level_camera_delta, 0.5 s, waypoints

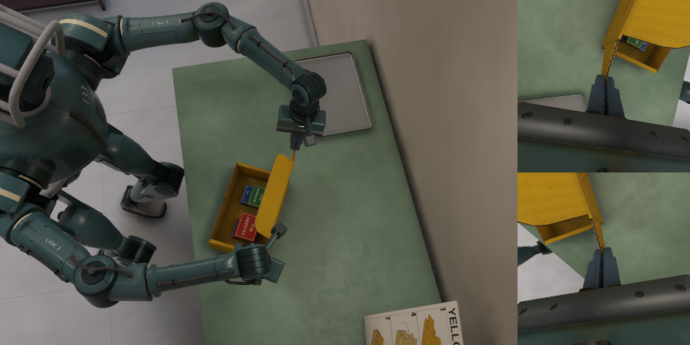R -20 1228 260, 5 98 19, 92 3 -40, 2. L 70 1227 563, -10 98 -19, -99 -8 12, 2. Base. Camera 2215, -2 93 37, 100 2 0

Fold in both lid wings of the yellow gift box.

R469500522498566497498 L464500498500437491498 B500500500
